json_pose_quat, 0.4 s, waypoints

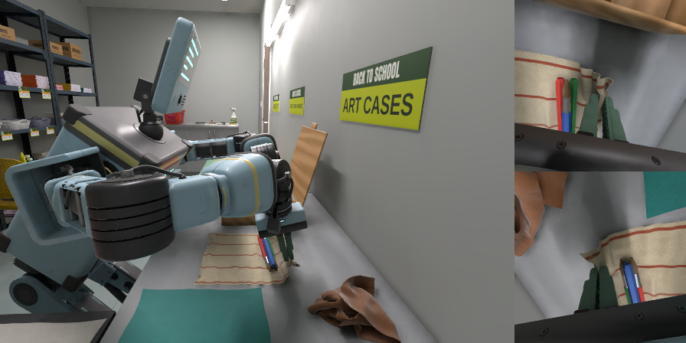R 556 -206 52, 23 9 -97, -97 -8 -23, 2. L 539 -35 56, 24 -3 -97, 97 6 23, 8. Base. Camera 495 -791 398, -3 97 -23, 100 3 2
{"right": {"position": [0.556, -0.206, 0.052], "rotation": [0.112, -0.733, 0.669, -0.052], "gripper": 0.002}, "left": {"position": [0.539, -0.035, 0.056], "rotation": [0.097, 0.681, 0.722, 0.070], "gripper": 0.008}, "base": [0.000, 0.000, 0.000]}

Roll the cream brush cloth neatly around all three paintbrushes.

{"right": {"position": [0.536, -0.207, 0.059], "rotation": [0.169, -0.726, 0.659, -0.103], "gripper": 0.001}, "left": {"position": [0.517, -0.038, 0.063], "rotation": [0.146, 0.675, 0.712, 0.128]}}
